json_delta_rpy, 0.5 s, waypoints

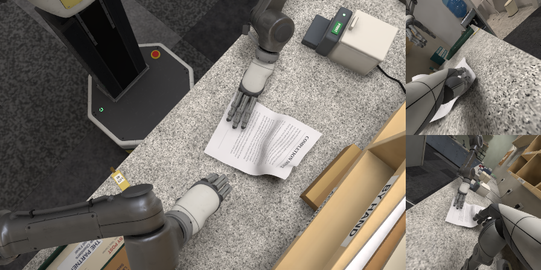R 591 -219 188, 0 2 -100, 9 100 2, 104, tips 9 -10 133, 25 113 134, 7 112 135, -11 113 131. L 501 120 -18, 21 -5 -98, -17 98 -9, 40, tips 31 -105 101, 29 -157 102, 5 -165 110, -19 -157 105. Camera 623 -233 953, -15 17 -97, 75 66 -1

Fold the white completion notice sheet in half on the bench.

{"right": {"position": {"x": 0.2, "y": -0.2, "z": -0.1}, "thumb": {"thumb_x": 0.2, "thumb_y": 0.0, "thumb_z": 0.0}, "index": {"index_x": 0.0, "index_y": 0.1, "index_z": 0.0}, "middle": {"middle_x": 0.0, "middle_y": 0.1, "middle_z": 0.0}, "ring": {"ring_x": 0.0, "ring_y": 0.2, "ring_z": 0.0}}, "left": {"position": {"x": -39.9, "y": -20.8, "z": -4.4}, "rotation": {"roll": 1.3, "pitch": -0.2, "yaw": 5.9}, "grip": 0.46, "thumb": {"thumb_x": -1.9, "thumb_y": 7.7, "thumb_z": 7.7}, "index": {"index_x": -0.3, "index_y": -0.6, "index_z": -0.4}, "middle": {"middle_x": 0.3, "middle_y": -0.4, "middle_z": 0.2}}}
